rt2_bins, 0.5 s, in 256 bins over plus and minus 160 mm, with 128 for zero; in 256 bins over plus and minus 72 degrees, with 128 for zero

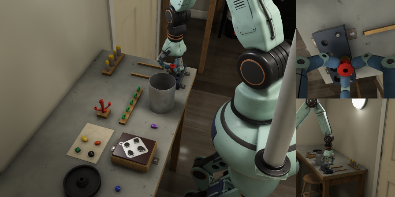R 289 -212 53, 0 -1 -100, 73 -68 1, 24, tips 0 -20 132, 18 9 132, -18 10 132. Base. Camera 91 719 783, 22 -68 -69, -95 -32 1

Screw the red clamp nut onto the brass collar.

0 128 128 128 129 127 28 238 128 128 128 128 128 128 128 128 128 128 128 128
